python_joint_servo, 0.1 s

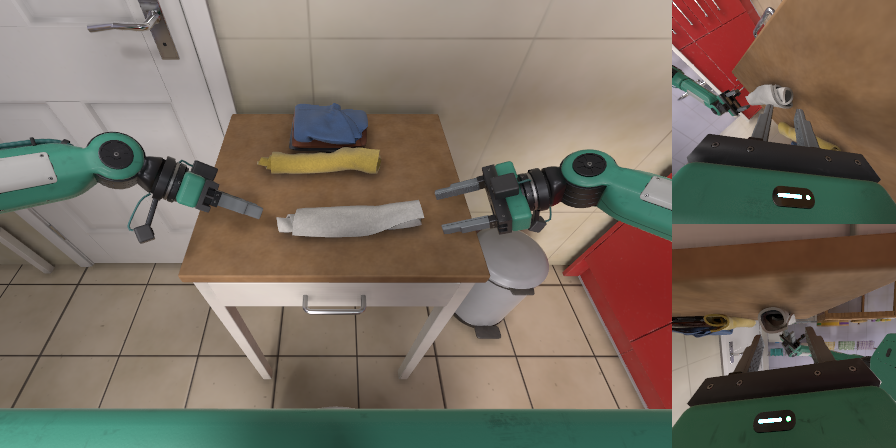R joints 64 69 -80 112 142 -45 92, 505 -194 855, 4 91 -41, -99 -2 -13, 62. L joints 89 64 -104 117 130 -36 163, 504 149 859, 5 -82 -57, 68 45 -58, 32. Torso joints 516. Base. Head 0 52. Camera 129 0 1300, 61 0 -79, 0 -100 0
right.servo_j([1.115, 1.212, -1.393, 1.954, 2.477, -0.780, 1.606])
right.gripper.move(0.062)
left.servo_j([1.554, 1.110, -1.824, 2.044, 2.270, -0.626, 2.851])
left.gripper.move(0.032)
torso.move(0.516)
base.move(0.000, 0.000, 0.000)
head.move(0.001, 0.908)

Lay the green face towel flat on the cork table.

right.servo_j([1.118, 1.214, -1.392, 1.957, 2.477, -0.782, 1.611])
right.gripper.move(0.022)
left.servo_j([1.545, 1.117, -1.812, 2.045, 2.279, -0.628, 2.823])
left.gripper.move(0.022)
head.move(0.001, 0.906)
